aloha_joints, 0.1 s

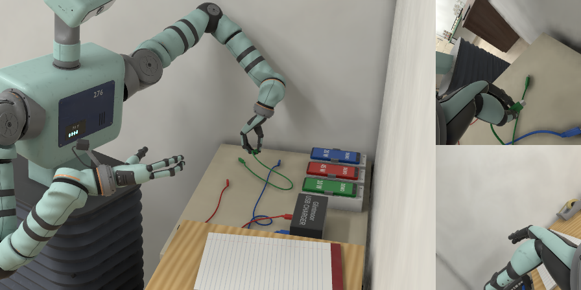R joints 20 20 4 134 -127 61 -126, 430 -94 331, -1 99 10, 100 0 5, 81, tips 13 -10 103, 18 89 104, 3 90 105. L joints 40 113 -73 103 -70 72 -1, 283 516 68, 34 2 -94, 73 62 28, 3, tips 13 -33 104, 18 -48 105, 3 -48 105. Torso joints 238. Base. Camera 1261 -1042 955, -53 73 -43, 81 59 2
[0.699, 1.966, -1.273, 1.804, -1.215, 1.264, -0.011, 0.03, 0.013, -0.033, 0.104, 0.018, -0.048, 0.105, 0.003, -0.048, 0.105, 0.357, 0.346, 0.062, 2.335, -2.221, 1.056, -2.204, 1.00, 0.013, -0.010, 0.103, 0.018, 0.089, 0.104, 0.003, 0.090, 0.105, 0.238, 0.000, 0.000, 0.000]

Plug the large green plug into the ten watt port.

[0.704, 1.982, -1.268, 1.876, -1.187, 1.143, -0.053, 0.00, 0.016, -0.056, 0.093, 0.017, -0.032, 0.098, 0.004, -0.040, 0.101, 0.357, 0.346, 0.062, 2.335, -2.221, 1.056, -2.203, 1.00, 0.013, -0.010, 0.103, 0.018, 0.089, 0.104, 0.003, 0.090, 0.105, 0.238, 0.000, 0.000, 0.000]
